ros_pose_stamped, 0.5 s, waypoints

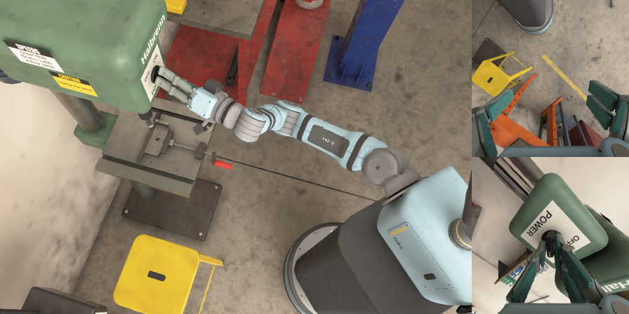R 415 -625 1392, 48 -88 0, 62 34 71, 14. L 550 212 1215, 0 0 -100, 0 100 0, 120. Camera 508 -101 2156, -17 -33 -93, -88 47 0
right_pose: {position: {x: 0.4148, y: -0.6249, z: 1.3916}, orientation: {x: 0.567, y: 0.422, z: -0.098, w: 0.700}}
right_gripper: {position: 0.0140}
left_pose: {position: {x: 0.5500, y: 0.2122, z: 1.2153}, orientation: {x: 0.000, y: 1.000, z: 0.000, w: 0.001}}
left_gripper: {position: 0.1200}

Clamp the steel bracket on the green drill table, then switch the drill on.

right_pose: {position: {x: 0.4164, y: -0.6269, z: 1.3913}, orientation: {x: 0.567, y: 0.422, z: -0.103, w: 0.700}}
right_gripper: {position: 0.0092}
left_pose: {position: {x: 0.5512, y: 0.2114, z: 1.2148}, orientation: {x: 0.000, y: 1.000, z: 0.000, w: 0.000}}
